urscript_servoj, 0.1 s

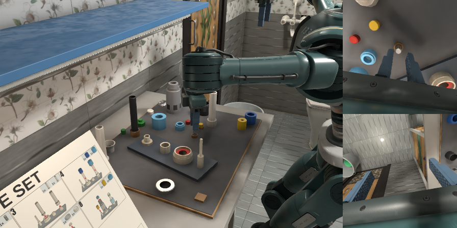R joints 138 70 -100 120 -57 112 -125, 309 -298 1191, 0 0 -100, 0 100 0, 110. L joints 95 42 -109 111 -92 74 -75, 415 157 913, 0 0 -100, -59 81 0, 25. Torso joints 412. Base. Camera 67 1016 1427, 40 -79 -46, -89 -45 -1
servoj([2.4090, 1.2164, -1.7480, 2.0884, -0.9972, 1.9462, -2.1843]) # right
rq_move(0) # right
servoj([1.6610, 0.7244, -1.8998, 1.9381, -1.6028, 1.2943, -1.3091]) # left
rq_move(196) # left
set_torso([0.412])
set_base([0.000, 0.000, 0.0000])

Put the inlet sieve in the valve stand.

servoj([1.6566, 0.7110, -1.8974, 1.9314, -1.6038, 1.2937, -1.2930]) # left
set_base([0.000, 0.000, 0.0001])
